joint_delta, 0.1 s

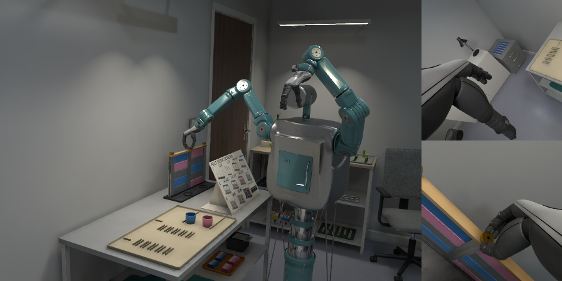R joints 18 141 -59 111 87 -28 81, 250 -675 280, 0 1 -100, 34 -94 -1, 19, tips 15 30 124, 21 65 125, 4 63 125. L joints 131 26 -63 70 79 -115 42, 479 184 624, 0 0 -100, -100 0 0, 96, tips 15 12 123, 21 -106 124, 4 -106 125. Torso joints 348. Base. Camera 1748 1012 750, -69 -70 -18, -71 70 4

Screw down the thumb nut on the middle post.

R506443589487467266715485t502518494i500487496m501493497 L499500500499500501499500 B500500500
